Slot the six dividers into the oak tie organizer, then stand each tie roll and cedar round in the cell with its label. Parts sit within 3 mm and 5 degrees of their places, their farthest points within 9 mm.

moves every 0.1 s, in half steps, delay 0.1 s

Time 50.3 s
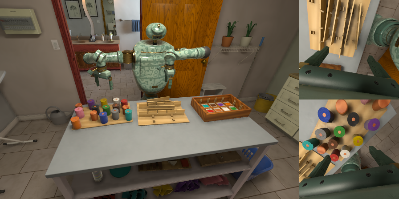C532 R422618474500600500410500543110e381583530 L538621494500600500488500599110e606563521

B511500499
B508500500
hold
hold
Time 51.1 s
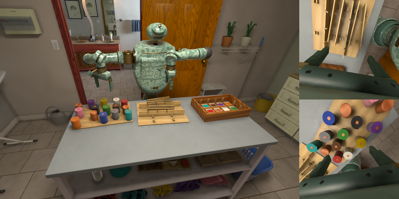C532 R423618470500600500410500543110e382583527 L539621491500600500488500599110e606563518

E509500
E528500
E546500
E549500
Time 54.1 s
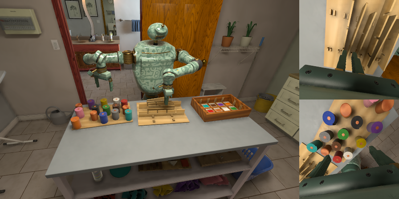C532 R423618470500600500410500543110e382583527 L531645462501600501488500599015e586584508

L473538476499500502500
L484534487
L493520495
hold
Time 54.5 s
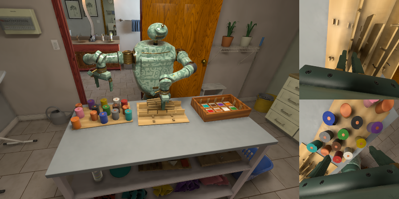C532 R423618470500600500410500543110e382583527 L527652458500600501488499599015e580589507

hold
hold
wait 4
L502498501
hold
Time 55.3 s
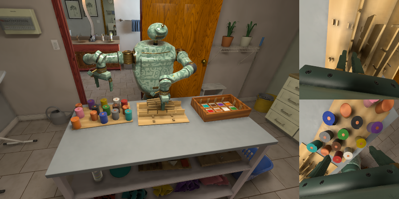C532 R423618470500600500410500543110e382583527 L527652458500600500488500599015e580589507

hold
hold
L499510502
L499520502
L499526502
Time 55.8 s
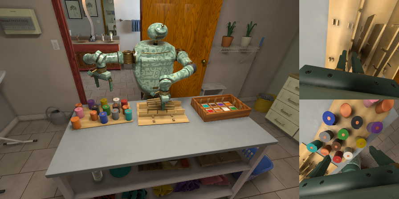C532 R423618470500600500410500543110e382583527 L527653458500600500488500599015e580591507

L499528502
L499526502
L500522500
L502512501500502500500
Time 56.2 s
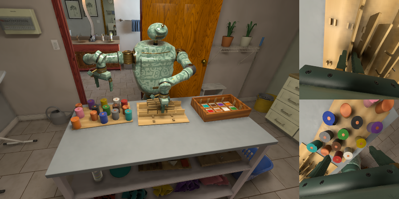C532 R423618470500600500410500543110e382583527 L527659458500600500488500599015e579594507

L502504501
hold
hold
L500498500500500500484
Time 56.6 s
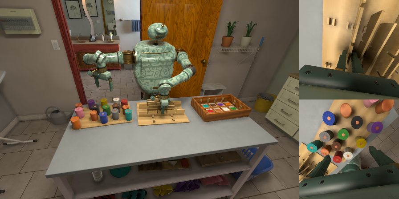C532 R423618470500600500410500543110e382583527 L527660458500600500489500599015e579595508

hold
hold
hold
L499494502
L499476502
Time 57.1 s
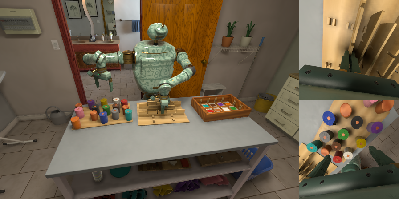C532 R423618470500600500410500543110e382583527 L527660458500600501489499599004e579595507

L502452501
L502424501
L504406502
L522402505
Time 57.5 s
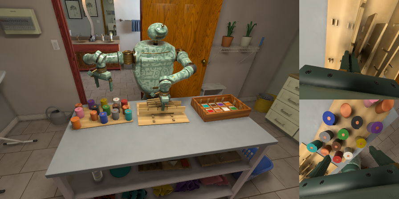C532 R423618470500600500410500543110e382583527 L527648458500600500489500599004e581586507

L544412508
L576442510501498498500
L599472513
L609492514
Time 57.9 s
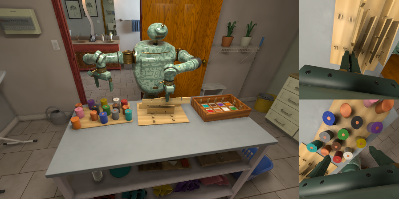C532 R423618470500600500410500543110e382583527 L539633460500600500488500599004e594578510

L611498514503498499500
L609502516503496499500
L609502516501496498500
L611500514
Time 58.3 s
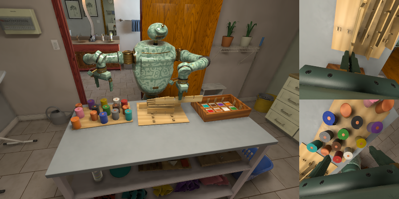C532 R423618470500600500410500543110e382583527 L562633462501600500486500599004e612579518

L611500514501498498500
L609500514501498498500
L609500514501498498500
L609498516501496498500
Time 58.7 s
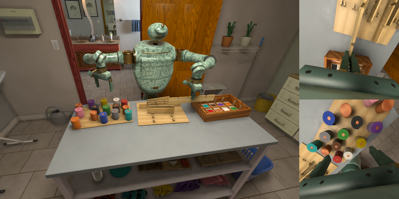C532 R423618470500600500410500543110e382583527 L585633465501600500485500599004e625580527

L609498516
L607500513501498498500
L609500514
L607498515499498497500
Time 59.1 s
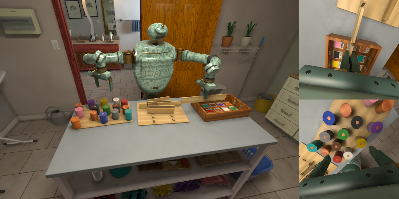C532 R423618470500600500410500543110e382583527 L609633468502600501483499599004e633582536

L609498514499496497500
L609500514
L603502513
L590512512
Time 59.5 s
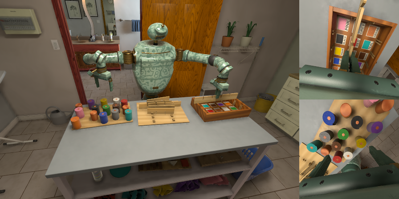C532 R423618470500600500410500543110e382583527 L632633471503600501482499598004e638584543

L574524510499498497500
L545532506
L523534503e502510501
L508522501
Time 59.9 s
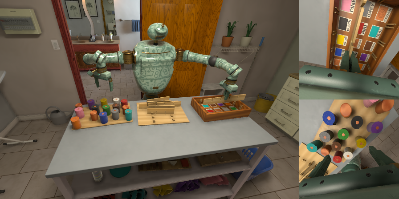C532 R423618470500600500410500543110e382582527 L645639473503600501481500598004e639587545

L502506501
hold
hold
L499502502
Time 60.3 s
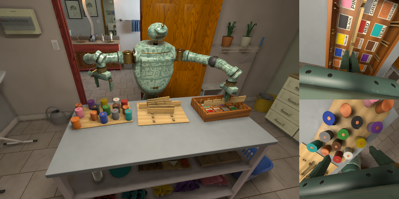C532 R423618470500600500410500543110e382582527 L646641473504600501481500598004e639587545

L499506502
L500508500502498501500
L498510499
L497510501
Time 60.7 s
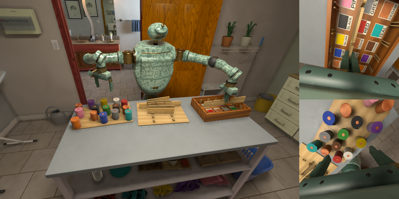C532 R423618470500600500410500543110e382582527 L646642473503600502480499598004e639588544

L496508500
L496506500
L494504500
L496504500
